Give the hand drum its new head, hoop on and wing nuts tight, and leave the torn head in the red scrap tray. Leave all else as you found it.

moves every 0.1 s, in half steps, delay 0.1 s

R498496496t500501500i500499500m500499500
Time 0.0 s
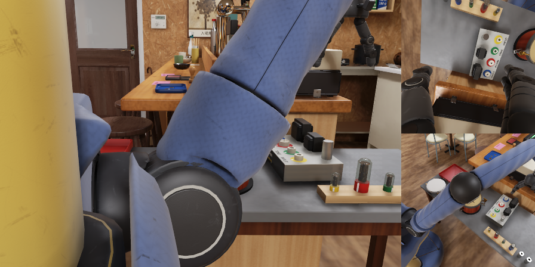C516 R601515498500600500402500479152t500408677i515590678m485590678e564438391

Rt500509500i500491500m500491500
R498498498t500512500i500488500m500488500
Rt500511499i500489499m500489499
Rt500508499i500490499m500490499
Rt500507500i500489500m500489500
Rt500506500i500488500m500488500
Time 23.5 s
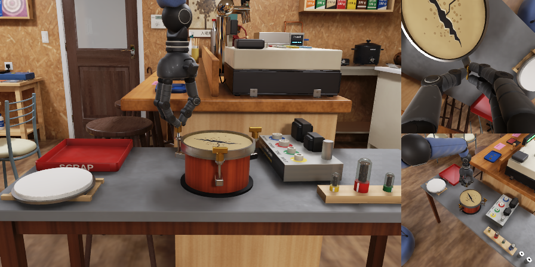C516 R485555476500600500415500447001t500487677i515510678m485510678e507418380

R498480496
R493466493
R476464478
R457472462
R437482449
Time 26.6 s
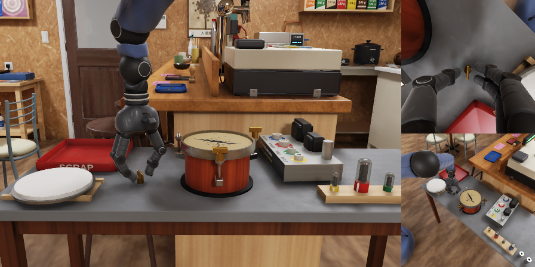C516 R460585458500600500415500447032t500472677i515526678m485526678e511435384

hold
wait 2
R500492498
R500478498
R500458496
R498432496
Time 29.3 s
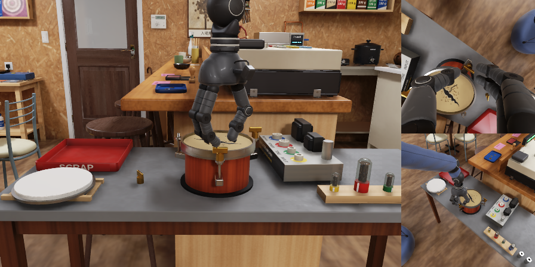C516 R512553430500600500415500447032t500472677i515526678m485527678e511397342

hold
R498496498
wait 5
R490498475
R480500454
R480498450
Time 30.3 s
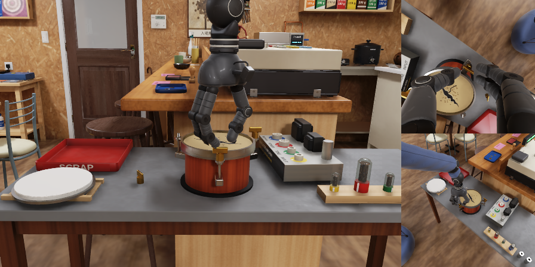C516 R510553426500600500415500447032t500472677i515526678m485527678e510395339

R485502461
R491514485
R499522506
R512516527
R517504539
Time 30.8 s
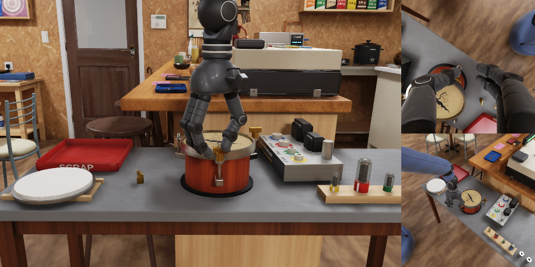C516 R509557424500600500415500447031t500473676i515526678m485527678e511397340

R500496542t500499500
R475494540
R454496524
R446498501
R453498472
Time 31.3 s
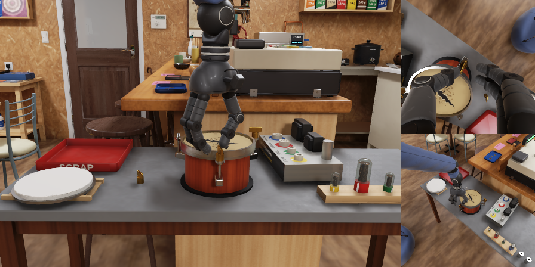C516 R503557431500600500415500447034t500470677i515526678m485527678e512399346

R470496454t500503500
R498496448
R522496456
R544498476t500502499
R552498500t500499500
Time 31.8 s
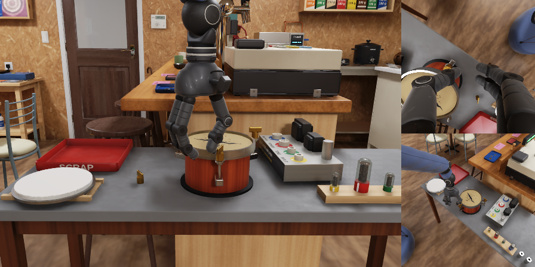C516 R502557421500600500415500447030t500474676i515526678m485527678e511396339

R542498524
R526498542t500496501
R500496548t500495501
R474496542
R454496522t500496501
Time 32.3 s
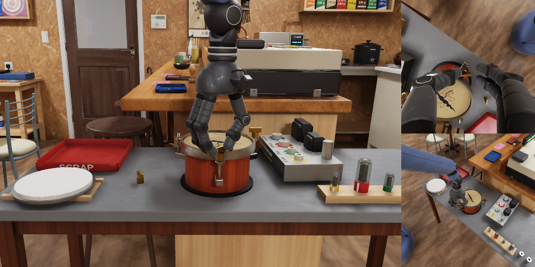C516 R508557431500600500415500447032t500471676i515526678m485527678e511399345

R446496499
R451496470
R470496454t500503500
R500498450
R524498456t500505499
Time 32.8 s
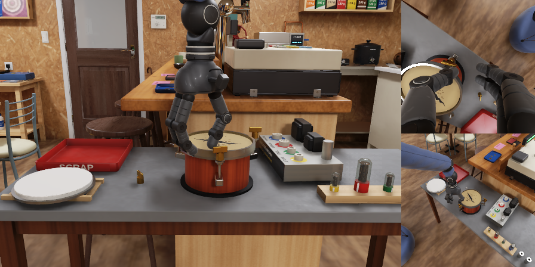C516 R499557424501600500415501447034t500470677i515526678m485527678e511397341

R544498476
R552498500t500502500
R542498526
R524498542t500497501
R496496547t500495501
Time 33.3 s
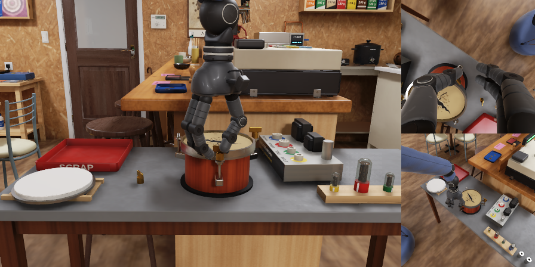C516 R510557425500600500415500447027t500477676i515526678m485527678e511397342

R472496543t500494501
R454496520
R446498497t500498500
R453496470
R472496452t500503499
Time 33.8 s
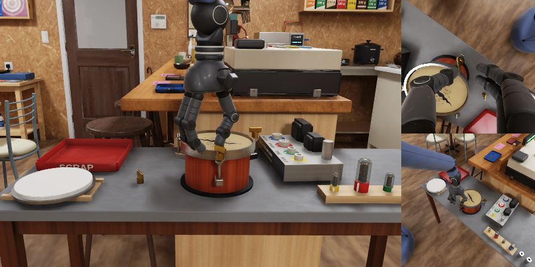C516 R501557430500600500415500447036t500468677i515526678m485527678e511398344

R502496450
R526498458t500505499
R544498478t500503500
R550498502
R540498527500500500500
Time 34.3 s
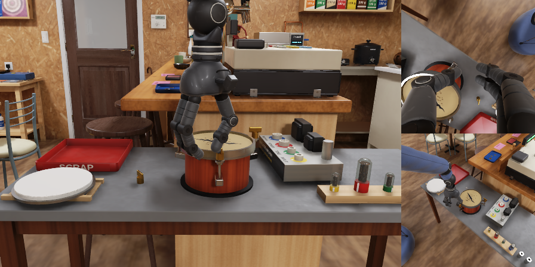C516 R506556422500600500415500447029t500475676i515526678m485527678e511395339

R522498544t500497501
R496496547t500495501
R471496541
R451496518t500496501
R443496495t500498501
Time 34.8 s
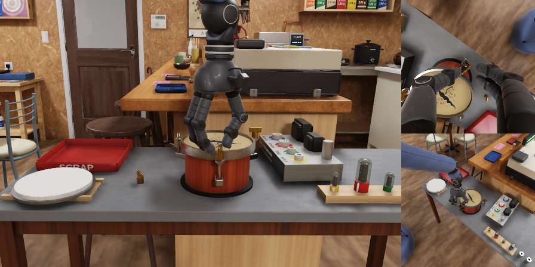C516 R507556432500600500415500447033t500471677i515526678m485527678e511398345

R455496468
R474498452t500503500
R502498450t500504499
R528498455t500505499
R546496478
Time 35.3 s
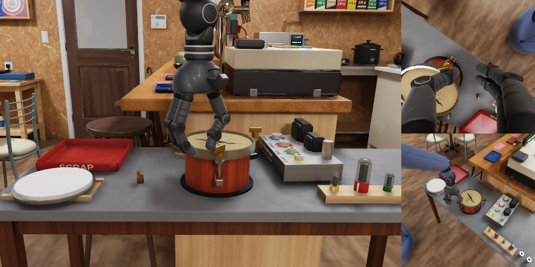C516 R500556423500600500415501447033t500471677i515526678m485527678e510395339

R552498504
R541498531
R522498544t500497500
R492498545t500496501
R469496535
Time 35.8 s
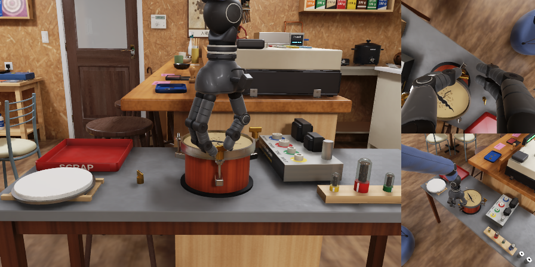C516 R510556428500600500415500447031t500473676i515526678m485527678e511397343

R469496519
R482496506
hold
hold
hold
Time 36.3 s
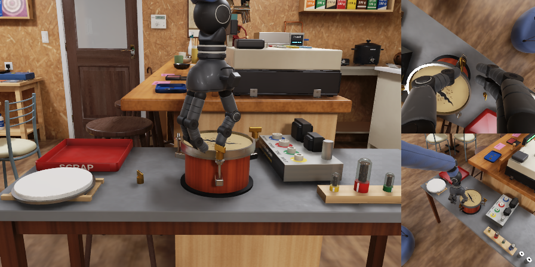C516 R505556432500600500415500447032t500472677i515526678m485527678e511398346

hold
R510498495500492500500t500505499i500497500m500496500
R519502492500486500500t500506499i500496500m500495500
R523504490500484500500t500505500i500496500
R523504490500484500500t500504500i500496500m500495500
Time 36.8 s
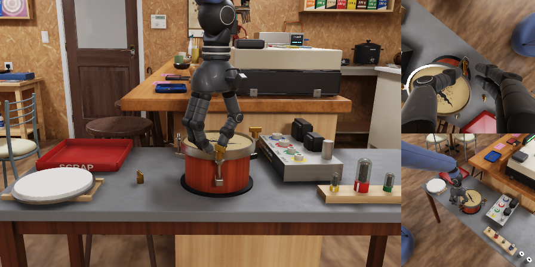C516 R510557431500600500421500439023t500477676i515523678m485522678e510398346

R514500495502490500500t500504500i500496500m500495500
Rt500505500i500496500
Rt500504500i500496500m500495500
Rt500504500i500496500m500495500
Rt500504500i500496500m500495500
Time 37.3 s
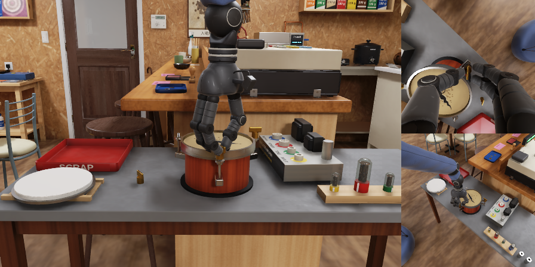C516 R511558430500600501423500436011t500483676i515518678m485516678e510397345

Rt500504500i500496500m500495500
Rt500504500i500496500m500495500
Rt500504500i500496500m500495500
Rt500499500i500496500m500495500
Rt500499500i500499500m500500499
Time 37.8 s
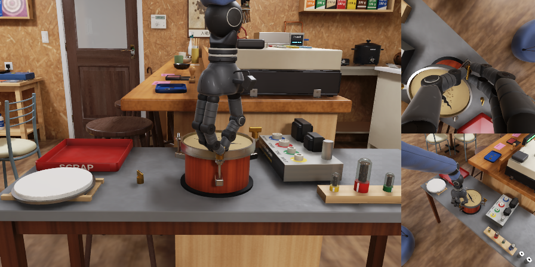C516 R511557430500600501423500436003t500486677i515513678m485510679e510397345

Rt500504498i500499499m500498498
R500498498t500508497i500497498m500497498
Rt500510496i500496498m500495498
Rt500508497i500495498m500494498
R498494498500496500500
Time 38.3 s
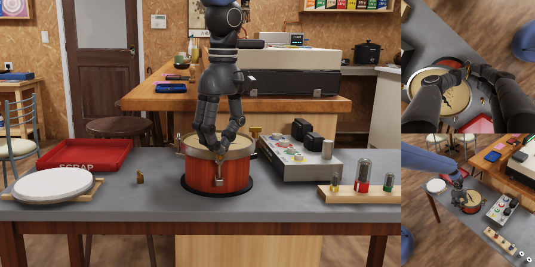C516 R511558430500600501423500436001t500488676i515513678m485510678e510397345

R498494498500490500500
R500494498500490500500
R500494498
R498494498
R498494498
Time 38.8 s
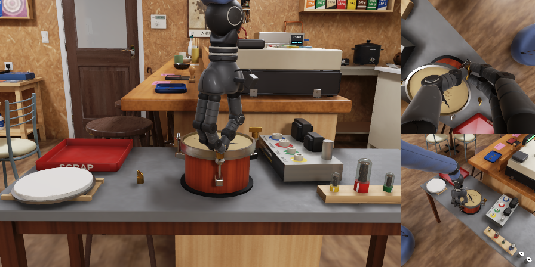C516 R511557430500600500427500432001t500488676i515513678m485510678e510396345

R500490498
R500484498
R498486498
hold
hold
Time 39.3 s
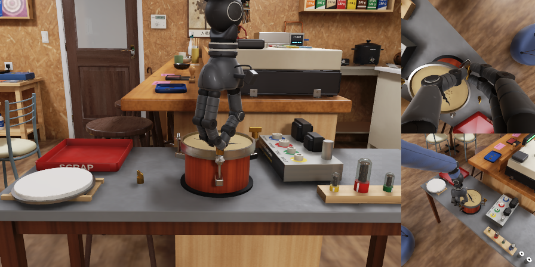C516 R511555430500600500426500432001t500488676i515513678m485510678e509395345

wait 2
R498482498e502504500
R492466497e499496494
R470464499e496492498
R446470503e495496506
R420484505e497504516
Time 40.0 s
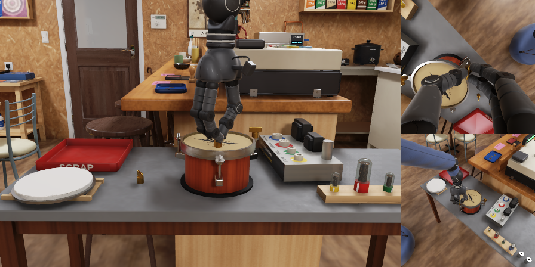C516 R507549431500600501426500432001t500488676i515513678m485510678e508392342

R406494506e500512524
R398500507
R402506504
R406524504
R416546503
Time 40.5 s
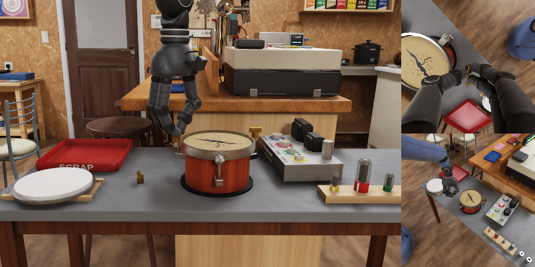C516 R481549433500600501426501432001t500488676i515513678m485510678e508396350

R438570503
R460584501
R480592500
R494592499
R500574498
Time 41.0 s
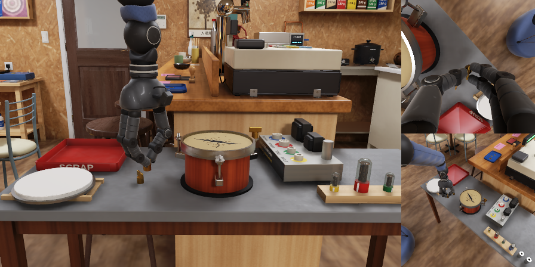C516 R469574434500600500426500432001t500488676i515513678m485510678e512413365

R500558496
R498538496
R500524496
R500512496
hold
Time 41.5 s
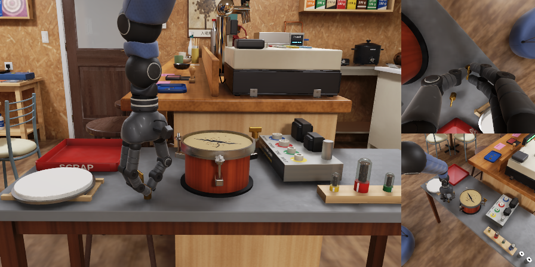C516 R469585434500600500427500432001t500488676i515512677m485510678e513420370

hold
hold
Rt500503499i500497499m500497499
Rt500499500i500499500m500499500
Rt500498500i500502500m500502500
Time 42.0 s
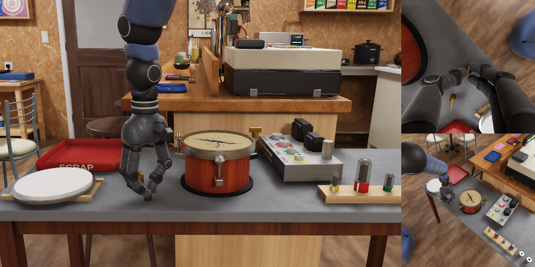C516 R469585434500600500427500432002t500487676i515513678m485510678e513420370

Rt500497500i500503500m500503500
Rt500497500i500504500m500504500
Rt500492500i500508500m500509500
Rt500488500i500512500m500513500
Ri500509500m500512500
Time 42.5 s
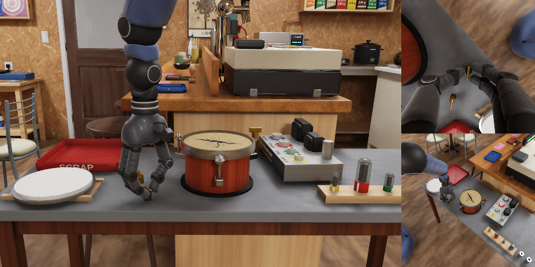C516 R469585434500600500427500432019t500479676i515521678m485519678e513420370

hold
Rt500497500
Ri500501500
hold
R500484498
R500466498
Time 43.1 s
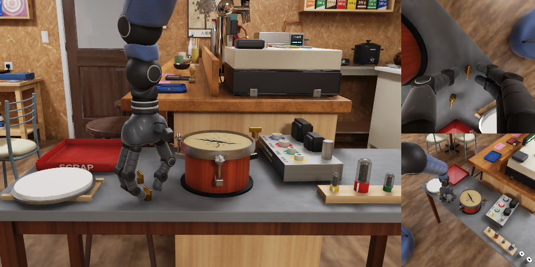C516 R469584434500600500427500432032t500472676i515526678m485527678e513419370

R498440498
R498412496
R506396501
R517394509
R538408523
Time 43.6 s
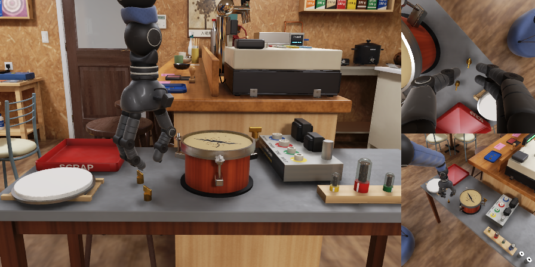C516 R472559435500600501427501432032t500472676i515526678m485527678e510404359

R561428537
R578454547
R587476553
R591492554
R591496556
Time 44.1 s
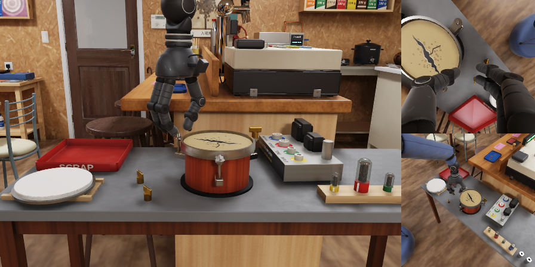C516 R495551450499600500427499432032t500472676i515526678m485527678e508400357

R593496556
R593496554
R591496554
R591496554
R591496554
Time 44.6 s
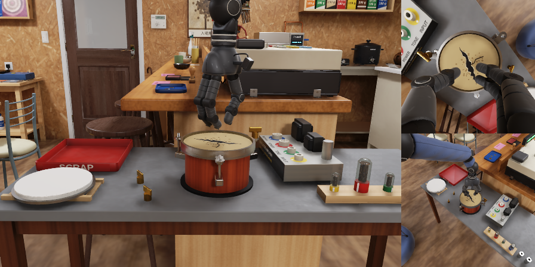C516 R520550466499600500427499432032t500472676i515526678m485527678e507406367

R589498553
R576498546
R555502533
R534504519
R517506509
